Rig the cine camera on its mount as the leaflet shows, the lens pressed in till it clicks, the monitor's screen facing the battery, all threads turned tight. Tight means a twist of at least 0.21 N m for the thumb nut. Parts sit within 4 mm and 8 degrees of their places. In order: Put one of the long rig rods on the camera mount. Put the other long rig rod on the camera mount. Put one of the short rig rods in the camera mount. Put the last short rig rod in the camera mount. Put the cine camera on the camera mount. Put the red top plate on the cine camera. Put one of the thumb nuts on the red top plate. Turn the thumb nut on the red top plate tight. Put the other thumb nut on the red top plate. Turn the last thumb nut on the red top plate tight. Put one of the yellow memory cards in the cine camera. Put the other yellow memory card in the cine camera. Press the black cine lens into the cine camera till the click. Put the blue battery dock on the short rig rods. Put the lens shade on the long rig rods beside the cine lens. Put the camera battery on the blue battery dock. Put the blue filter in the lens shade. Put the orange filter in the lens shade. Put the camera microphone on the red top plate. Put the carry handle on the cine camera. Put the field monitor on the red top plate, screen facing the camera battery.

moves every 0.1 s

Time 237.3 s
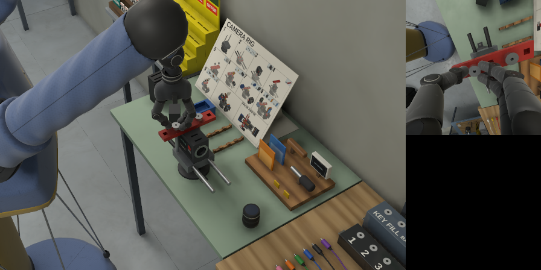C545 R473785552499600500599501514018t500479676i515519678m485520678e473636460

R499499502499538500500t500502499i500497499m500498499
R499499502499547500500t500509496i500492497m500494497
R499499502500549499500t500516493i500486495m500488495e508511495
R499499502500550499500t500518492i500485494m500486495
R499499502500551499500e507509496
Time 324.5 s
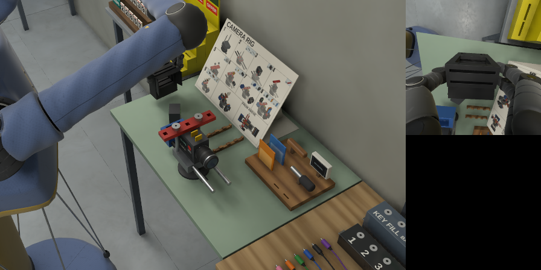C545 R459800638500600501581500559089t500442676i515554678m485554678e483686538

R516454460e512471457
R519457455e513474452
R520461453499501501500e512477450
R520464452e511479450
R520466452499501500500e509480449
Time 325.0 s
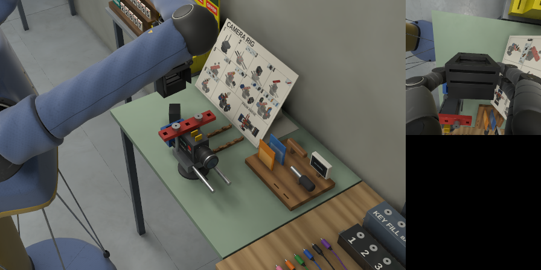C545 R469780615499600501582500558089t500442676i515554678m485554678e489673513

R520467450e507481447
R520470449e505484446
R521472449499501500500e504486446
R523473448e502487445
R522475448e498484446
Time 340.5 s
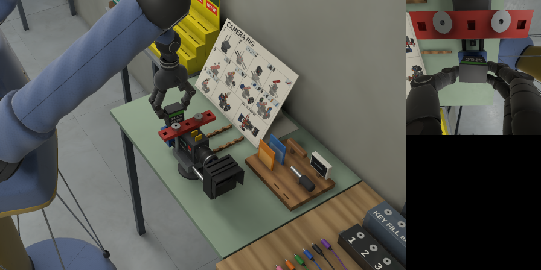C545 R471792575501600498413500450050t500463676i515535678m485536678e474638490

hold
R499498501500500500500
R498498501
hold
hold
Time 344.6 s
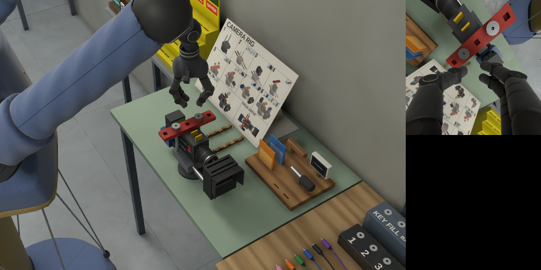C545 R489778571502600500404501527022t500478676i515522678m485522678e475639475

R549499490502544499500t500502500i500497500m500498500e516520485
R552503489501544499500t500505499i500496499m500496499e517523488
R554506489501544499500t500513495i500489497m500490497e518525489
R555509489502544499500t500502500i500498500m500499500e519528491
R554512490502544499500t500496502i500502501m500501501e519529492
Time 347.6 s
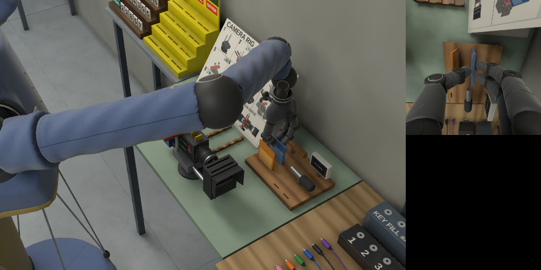C545 R557810556502600502585497553007t500485677i515514678m485514678e501687466

Rt500505500i500495500m500496500
Rt500505500i500495500m500496500
Rt500505500i500495500m500496500
Rt500503498i500498499m500499499
Rt500509495i500493496m500494497
Rt500515492i500488494m500489495
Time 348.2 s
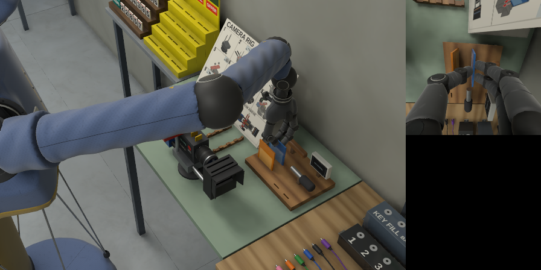C545 R557810556502600502585497553000t500489677i515511678m485511678e501687466

Rt500517492i500487494m500488495
hold
hold
R499490500e498493504
R498478500e497489503
R497461500500497500500e493480499
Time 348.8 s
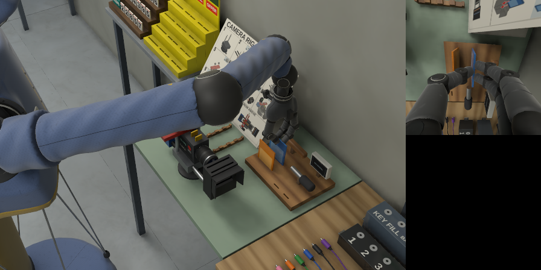C545 R557806556502600502585497553000t500490676i515511678m485511677e500683466

R494451497500493500500e490473495
R489442492500486499500e486465489
R483443487500479499500e484464482
R477446480500474500500e481464474
R471452475500472500500e479466469
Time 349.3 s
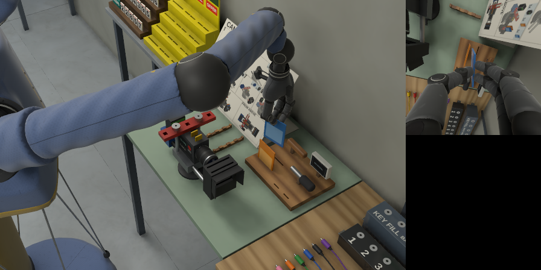C545 R551779551503600504566495575000t500490676i515511678m485511677e492665457

R466458470500471500500e477469461
R461466467500471500500e477474458
R458473464500470499500e476478453
R456480463500470499500e475483452
R454487461500469499500e475488450
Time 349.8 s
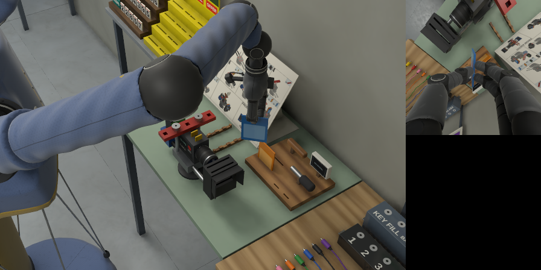C545 R531763533503600507519493598000t500490676i515511678m485511677e478651432

R454494460500467499500e475494450
R455501460500463499500e476498450
R458507464500462498500e479503455
R468512474500466498500e486506466
R480515484500475499500e494509479
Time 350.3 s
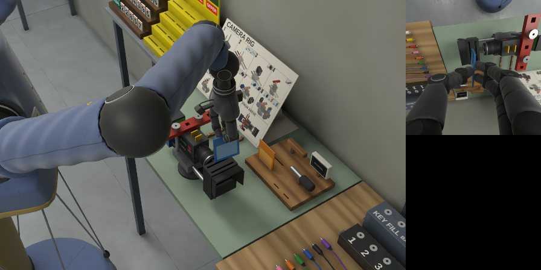C545 R510764514503599510457492590000t500490676i515511678m485511677e466649409

R491511494500486500500
hold
R498499501
hold
hold
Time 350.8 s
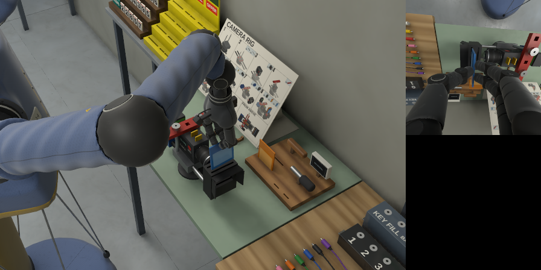C545 R508767513502599511447492584000t500490676i515511678m485511677e466651406

hold
R499501499
R500504498501500500500
hold
R499502499
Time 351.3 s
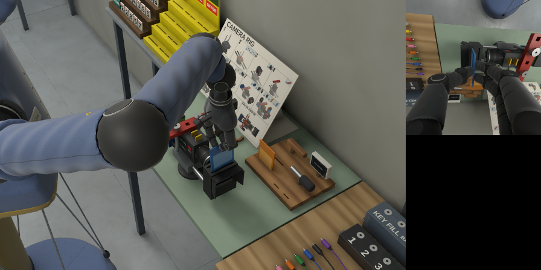C545 R509768512502599512447491584000t500490676i515511678m485511677e466652405

R498501501
R498502502
R498501501
R497501500
R498503500500500501500
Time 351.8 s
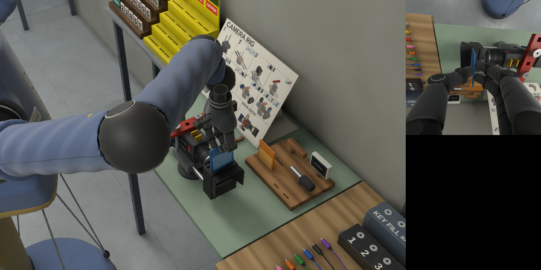C545 R508770512502599511447491584000t500490676i515511678m485511677e466653404

R500505501499500502500
R501504502
hold
hold
hold
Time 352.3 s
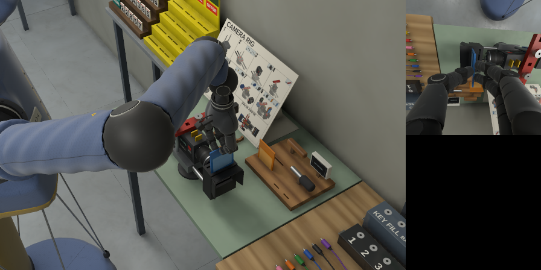C545 R509772512500599511447491584000t500490676i515511678m485511677e468653406

R498493500
R498489501
R498486501
R499487501e495495499
R499491501e496496499
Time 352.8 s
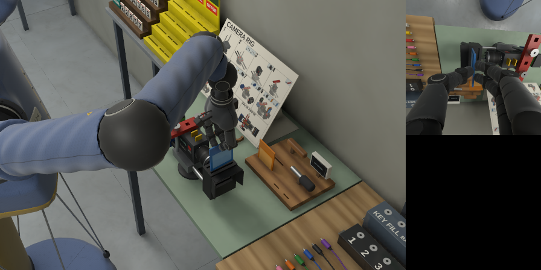C545 R508767512500599511447491584000t500490676i515511678m485511677e466651405

R499496501
hold
hold
R499502501501501499500
R498505501502501498500
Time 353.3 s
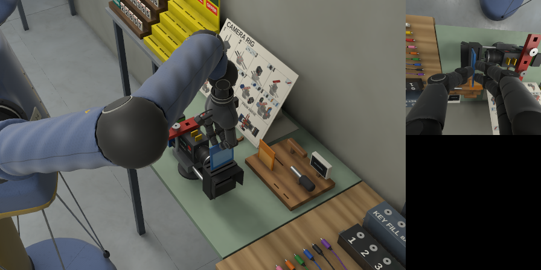C545 R509767512500599511447491584000t500490676i515511678m485511677e466651405

R498505500
Rt500515493m500488495
R499501501
R498502502
R498502501
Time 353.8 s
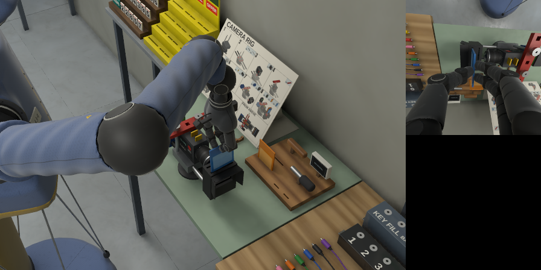C545 R508769512502599512447490585000t500490676i515511678m485511677e466653404

R497501500
R498503500499500500500
R500505501499500501500
hold
hold
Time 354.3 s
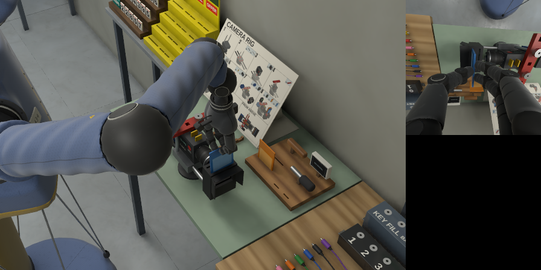C545 R508772512501599512448490585000t500490676i515511678m485511677e467654405

R498499501
hold
hold
hold
R502504503498500503500
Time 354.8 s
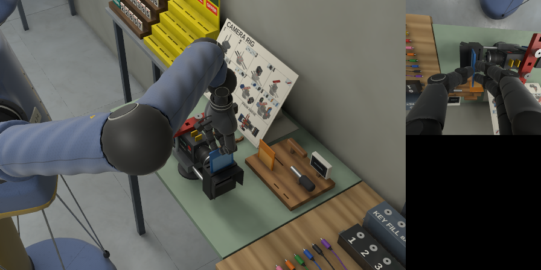C545 R508772512500599511448490585000t500490676i515511678m485511677e467654405

R505511505496500506500
R504519506e516506519
R501523505498500502500e513509510
R498525502e511513504
R498525501e510515502
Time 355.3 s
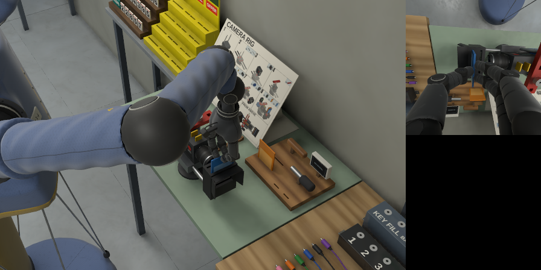C545 R510783513494600507448491585000t500490676i515511677m485511677e474657412

R498521501
R498516502
R499508502
hold
hold
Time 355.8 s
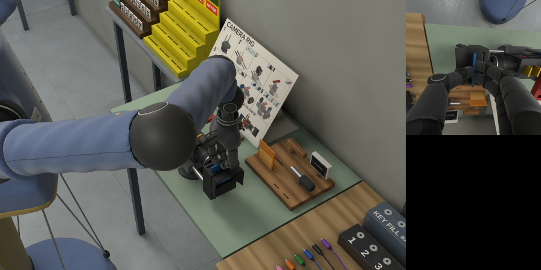C545 R510789514495600507448491585000t500490676i515511677m485511677e477661413

R498499501
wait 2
Rt500508497i500493498m500493498
Rt500501500i500499500m500499500
Rt500499500i500501500m500501500
Rt500497500i500503500m500503500
Rt500497499i500503499m500503499
Rm500503500
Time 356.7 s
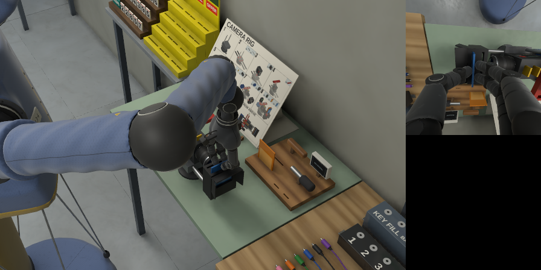C545 R510790514495600507448491585005t500486676i515513677m485514677e477661413

Ri500501500m500501500
Rt500499500
Rt500498500i500501500
Ri500501500m500501500
R499495501
R499488501t500499501i500501501
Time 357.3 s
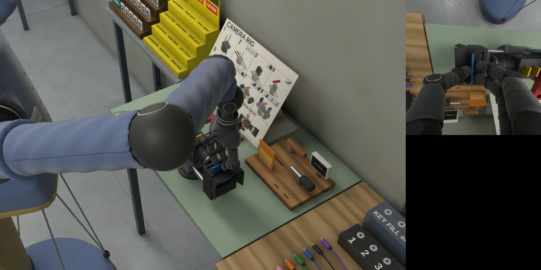C545 R510789514495600507448491585009t500483676i515515677m485515677e477661413

R499482501m500500501
R498480501
R498484501e495493498
hold
hold
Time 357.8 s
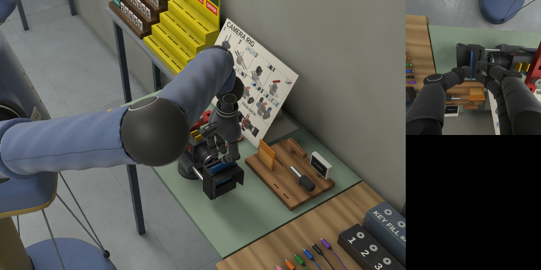C545 R510782514495600508448491585010t500483677i515516678m485515678e474657412

hold
hold
R502494504500492499500t500498500i500502500m500502500
R506489508500484499500
R515490517499474498500e505489525
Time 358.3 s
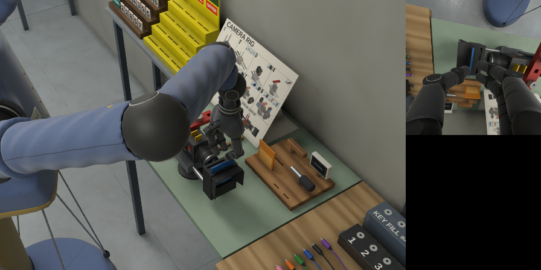C545 R512780516494600507436491576013t500481677i515517678m485517678e474656414

R523496525499466498500e514497534
R531503532499462498500e523508540
R535509535499463498500
R537513537500464498500
R536515537500466498500
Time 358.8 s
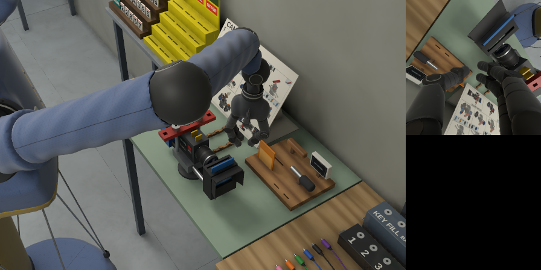C545 R529784532493600503402493521014t500481677i515518678m485517678e484656437

R535517536500466498500e521518551
R534519535499465498500e519520550
R531523531500464499500e519525546
R527524528500464499500e517525542
R519522519500470499500e512521531
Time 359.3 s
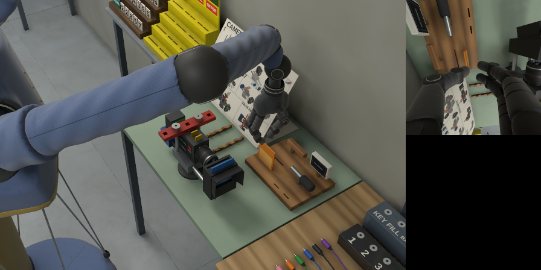C545 R546796548493600498409493460014t500481677i515518678m485517678e493666463

R510517512500479499500e509518519
R503510505500488499500e506514507
hold
hold
hold
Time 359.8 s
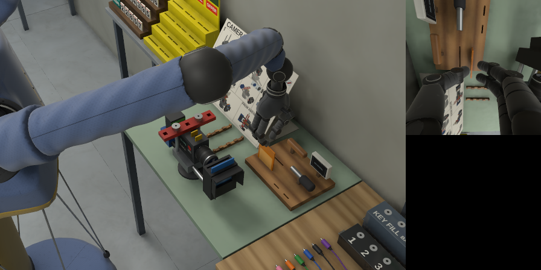C545 R548800550494600497416494446014t500481677i515518678m485517678e495670467

R500511502499501500500
R500522502498500500500
R500526502498500500500
R500518501
R498509500
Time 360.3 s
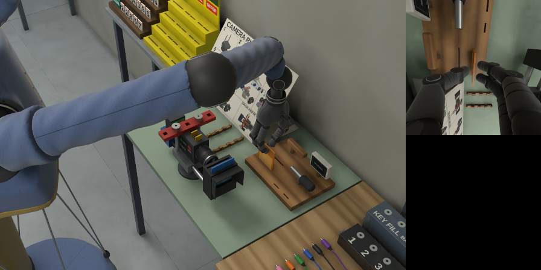C545 R548810550494600495416492447014t500481677i515518678m485517678e497675471

R498502500500500500500
hold
hold
Rt500505500i500495500m500495500
Rt500506500i500494500m500494500
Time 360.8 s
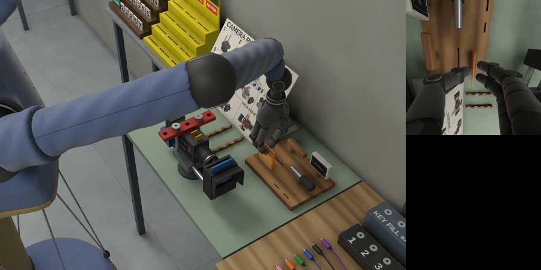C545 R548810550494600495416492447010t500483677i515516678m485515679e498676471

Rt500506500i500494500m500494500
Rt500506500i500494500m500494500
Rt500506500i500494500m500494500
Rt500506497i500495498m500495498
Rt500512493i500491495m500490495
Rt500517490i500487493m500486492
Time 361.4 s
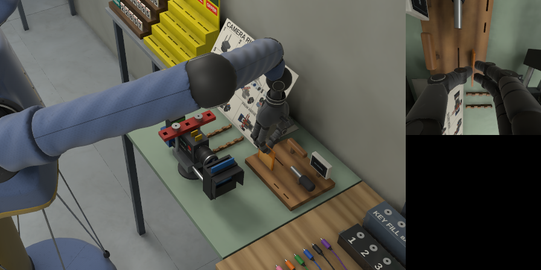C545 R548810550494600495416492447000t500488677i515510678m485510679e498676471

Ri500488494m500487493
R499497501t500517492i500487495m500487494
R499490501
R498480500500499500500
R493466496500490499500
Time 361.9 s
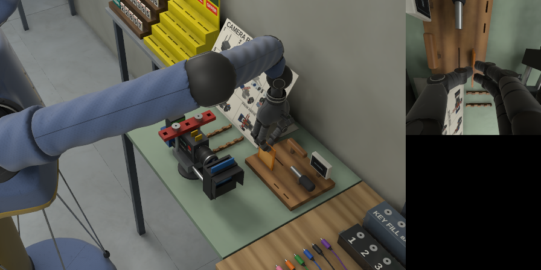C545 R548806550494600495416492446000t500489676i515510678m485509678e497674470

R487456492501481499500e490478481
R478450485502473499500e487474469
R472452479502468499500e481467465
R467453475502467499500e476462465
R464455474501469499500e473463464
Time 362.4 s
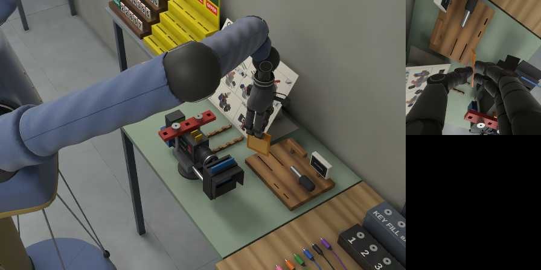C545 R537783541499600497450497414000t500489676i515510678m485510678e487657454

R462458473501470499500e472467462
R460461471500469499500e470469460
R458465469500468499500e468472459
R456469468500465499500e466475457
R457480469499461499500e470484458
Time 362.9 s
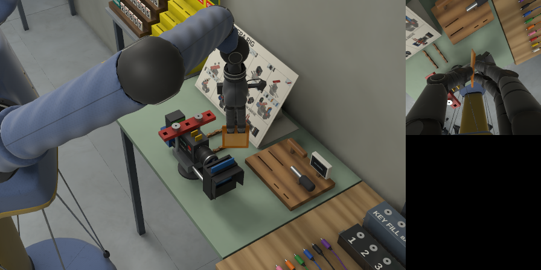C545 R517764526504600500505500400000t500489676i515510678m485510678e470640432

R461492471499459498500e484503456
R473508480499467498500e498516466
R485518489499477499500
R493515497499488500500
hold
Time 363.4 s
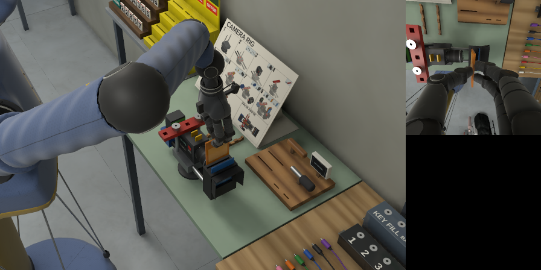C545 R505767517507600502553498415000t500489676i515510678m485510678e466643418

hold
hold
hold
hold
R500500501
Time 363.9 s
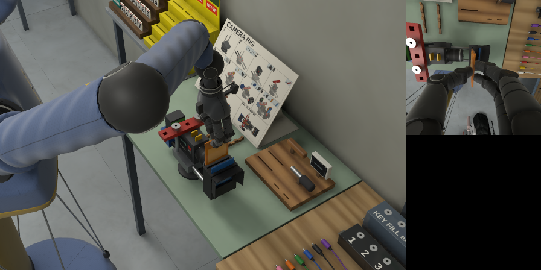C545 R505767517507600502553498415000t500489676i515510678m485510678e466643418

hold
hold
hold
R498500501499500497500
R499501502499500495500
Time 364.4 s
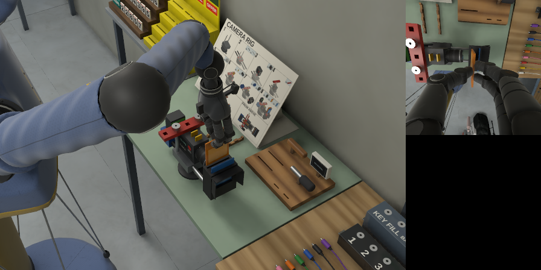C545 R505767517509600502553497415000t500489676i515510678m485510678e466642418

hold
R499499502
Ri500486494
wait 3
R498498501
hold
R498498501
hold
hold
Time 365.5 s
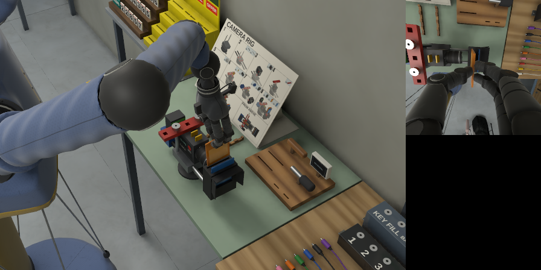C545 R505768517511599501553495415000t500489676i515510678m485510678e466642419

R498500501501500500500
R498501501
hold
R499500501
R499501501
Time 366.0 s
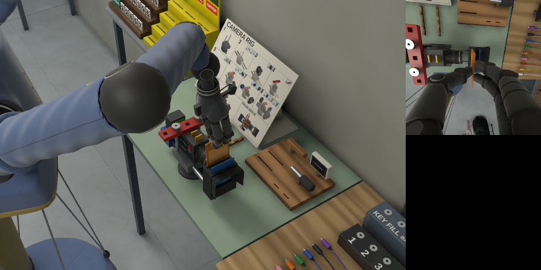C545 R505768517511599502553496415000t500489676i515510678m485510678e466643418

R499502501
R498502501
R497502500
R498503501
R499505502499500501500
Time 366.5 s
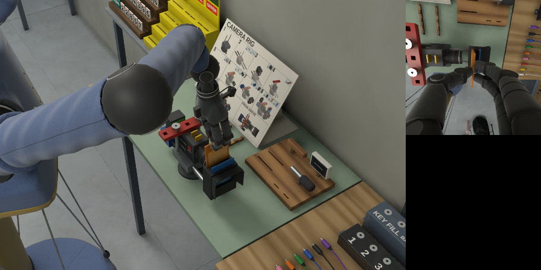C545 R505770517511599502553496415000t500489676i515510678m485510678e467644418

hold
hold
hold
hold
hold
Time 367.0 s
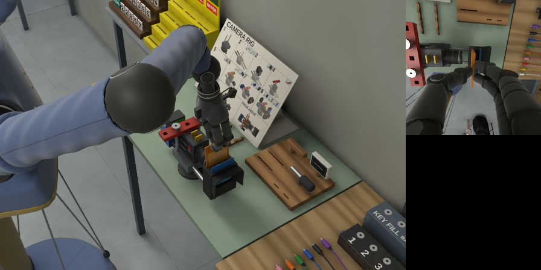C545 R505771517510599501553496415000t500489676i515510678m485510678e468644419

R499499501
R500500501
R502503503498500503500
R503507504497500505500
R504513505497500504500
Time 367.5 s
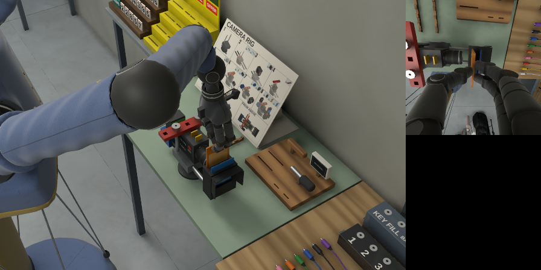C545 R506774518506600499553496415000t500489676i515510678m485510678e470645423

R502518503498500503500
R500519502e511510507
R498520502e509510505
R498517502
R498514502
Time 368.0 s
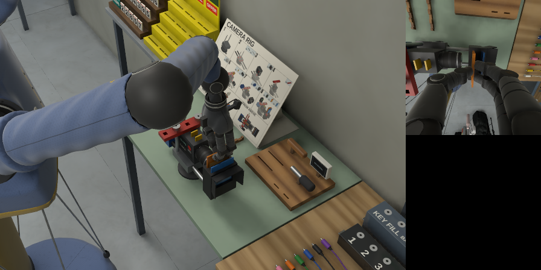C545 R507784519504600497553496415000t500489676i515510678m485510678e475649427

R499507501
hold
hold
hold
hold
hold
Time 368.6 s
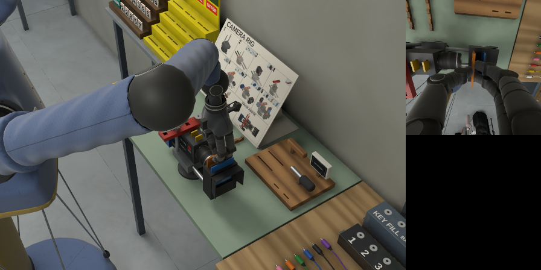C545 R506786519504600497553496415000t500489676i515510678m485510678e476651427

Rt500508497i500493497m500493498
Rt500499500i500499500m500499500
Rt500499500i500501500m500501500
Rt500498500i500503500m500503500
Rt500498499m500503499
